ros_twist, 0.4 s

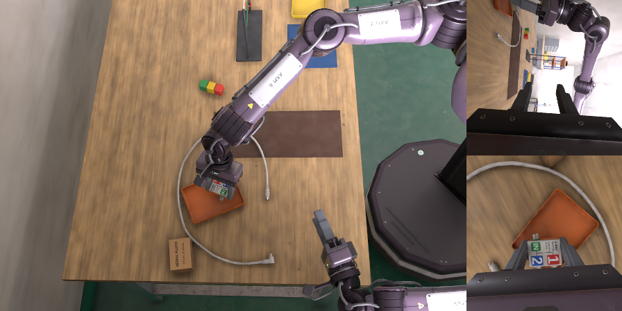R 692 -331 806, 23 13 -97, 49 -87 0, 54. L 561 -91 901, -29 -96 0, -1 0 100, 42. Camera 846 140 2024, -18 -39 -90, -80 59 -10

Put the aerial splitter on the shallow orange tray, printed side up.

right_twist: {linear: {x: 0.010, y: -0.002, z: -0.058}, angular: {x: 0.01, y: 0.02, z: 0.00}}
right_gripper: {position: 0.044}
left_twist: {linear: {x: 0.000, y: 0.000, z: 0.000}, angular: {x: 0.00, y: 0.00, z: 0.00}}
left_gripper: {position: 0.042}
